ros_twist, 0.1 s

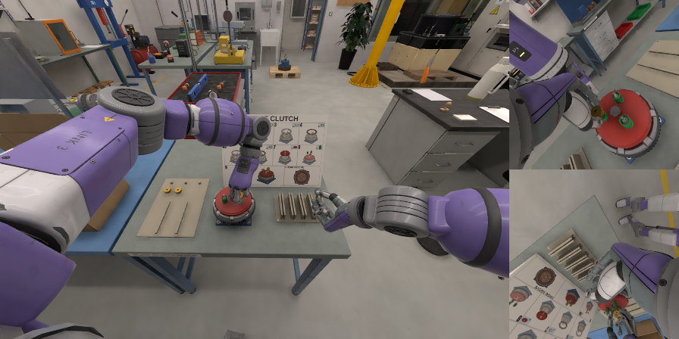R 410 -92 1021, 75 57 -33, -36 -6 -93, 14, tips 14 23 124, 24 50 125, 7 52 125, -10 43 56. L 403 146 983, -1 0 -100, 99 -11 -1, 21, tips 14 -27 124, 24 -64 126, 6 -63 124, -10 -43 56. Base. Head 14 45. Camera 83 19 1437, 69 17 -70, 24 -97 0

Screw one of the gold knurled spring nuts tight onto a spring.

right_twist: {linear: {x: 0.000, y: 0.000, z: 0.000}, angular: {x: 0.00, y: 0.00, z: 0.00}}
right_gripper: {position: 0.014}
right_thumb: {thumb_x: 0.000, thumb_y: 0.000, thumb_z: 0.000}
right_index: {index_x: 0.000, index_y: 0.000, index_z: 0.000}
right_middle: {middle_x: 0.000, middle_y: 0.000, middle_z: 0.000}
right_ring: {ring_x: 0.000, ring_y: 0.000, ring_z: 0.000}
left_twist: {linear: {x: 0.005, y: 0.000, z: 0.001}, angular: {x: 0.05, y: -0.01, z: 2.07}}
left_gripper: {position: 0.024}
left_thumb: {thumb_x: 0.001, thumb_y: 0.017, thumb_z: 0.001}
left_index: {index_x: -0.006, index_y: -0.020, index_z: 0.000}
left_middle: {middle_x: 0.000, middle_y: -0.013, middle_z: 0.000}
left_ring: {ring_x: 0.000, ring_y: 0.000, ring_z: 0.000}
cmd_vel: {linear: {x: 0.000, y: 0.000}, angular: {z: 0.00}}
head: {pan: 0.00, tilt: 0.00}
